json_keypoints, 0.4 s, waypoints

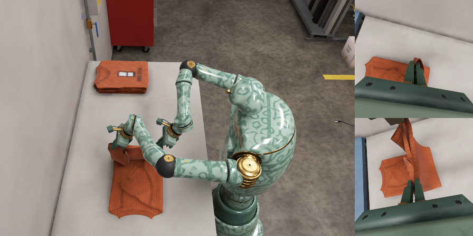R 458 43 244, 55 11 -83, 19 -98 0, 6. L 668 91 241, 53 10 -84, 20 -98 0, 3. Base. Camera 266 1020 1563, 7 -66 -75, -99 -16 5
{"right": {"points": [391.4, 30.1, 342.9, 455.1, 56.2, 243.7, 460.1, 30.5, 243.7]}, "left": {"points": [603.8, 78.4, 342.2, 669.9, 79.4, 241.4, 665.3, 102.2, 241.3]}, "base": [0.0, 0.0, 0.000]}

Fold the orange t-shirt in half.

{"right": {"points": [397.9, 0.8, 343.2, 461.5, 26.7, 243.9, 466.6, 0.8, 243.9]}, "left": {"points": [610.3, 49.2, 341.0, 676.3, 51.3, 240.3, 672.3, 71.6, 240.2]}, "base": [-6.3, 27.5, 0.000]}
